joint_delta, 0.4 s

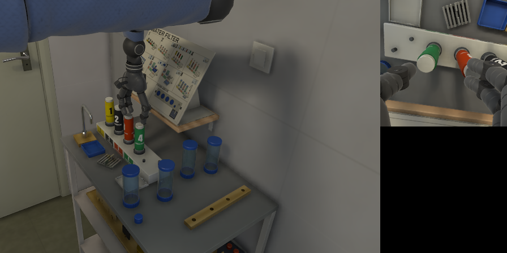R joints 90 28 -109 88 -71 1 83, 830 -145 209, 0 0 -100, 39 92 0, 76, tips 0 -54 178, 15 45 178, -15 45 178. Torso joints 915. Base. Camera -124 -708 814, 81 28 -51, 37 -92 8

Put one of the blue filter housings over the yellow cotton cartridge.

R511554486597510475390496t500506499i500501500m500501500 T501 B500500500
